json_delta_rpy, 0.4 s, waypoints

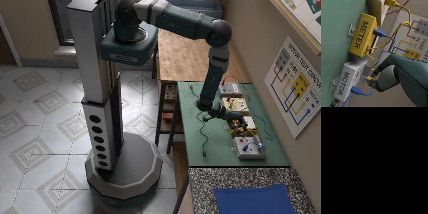R 638 -107 889, 63 -67 -40, 74 67 7, 0, tips 15 35 124, 16 56 125, 7 45 63. Base. Camera 303 -863 1762, -7 68 -73, 98 19 8

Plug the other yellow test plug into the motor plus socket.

{"arm": {"position": {"x": 0.0, "y": 0.0, "z": -8.0}, "rotation": {"roll": 0.8, "pitch": 0.3, "yaw": -0.5}, "thumb": {"thumb_x": 5.0, "thumb_y": 29.0, "thumb_z": -13.0}, "index": {"index_x": 5.9, "index_y": -27.6, "index_z": -13.9}, "middle": {"middle_x": 0.0, "middle_y": 0.1, "middle_z": 0.0}}}
